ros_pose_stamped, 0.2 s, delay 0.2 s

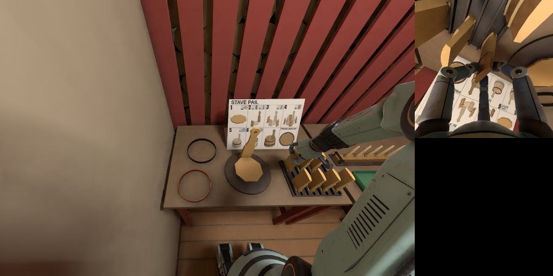R 422 -227 133, 31 -4 -95, 1 100 -4, 22, tips 0 -18 147, 17 10 147, -16 10 147. Base. Camera 51 209 700, 65 -1 -76, -2 -100 0
pose: {position: {x: 0.4216, y: -0.2275, z: 0.1330}, orientation: {x: 0.001, y: 0.987, z: -0.022, w: 0.157}}
gripper: {position: 0.0218}
thumb: {thumb_x: 0.0000, thumb_y: -0.0178, thumb_z: 0.1469}
index: {index_x: 0.0173, index_y: 0.0102, index_z: 0.1466}
middle: {middle_x: -0.0162, middle_y: 0.0095, middle_z: 0.1471}
base: {forward: 0.0000, left: 0.0000, turn_left: 0.000}

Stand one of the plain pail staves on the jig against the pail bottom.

pose: {position: {x: 0.4215, y: -0.2275, z: 0.1331}, orientation: {x: 0.001, y: 0.987, z: -0.022, w: 0.157}}
gripper: {position: 0.0157}
thumb: {thumb_x: 0.0000, thumb_y: -0.0166, thumb_z: 0.1469}
index: {index_x: 0.0111, index_y: 0.0064, index_z: 0.1468}
middle: {middle_x: -0.0148, middle_y: 0.0084, middle_z: 0.1472}
base: {forward: 0.0001, left: 0.0000, turn_left: 0.000}
